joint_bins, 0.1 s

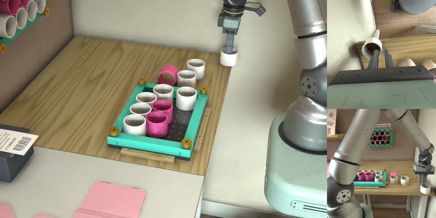R joints 42 28 -18 110 12 44 -67, 299 -400 67, 0 0 -100, 1 100 0, 16. Torso joints 477. Camera 203 1015 747, 18 -81 -55, -97 -23 3

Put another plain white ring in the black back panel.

129 130 129 128 129 126 127 36 128
